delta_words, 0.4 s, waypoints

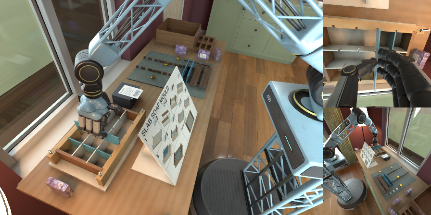R -216 594 441, -5 99 -10, -35 -11 -93, 0, tips 0 -11 175, 30 10 177, 0 10 178, -30 9 178. Base. Camera 726, 4 72 70, 100 -6 0

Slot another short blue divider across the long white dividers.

R down 11t500526486i500486495m500485493r500486494 B500500500
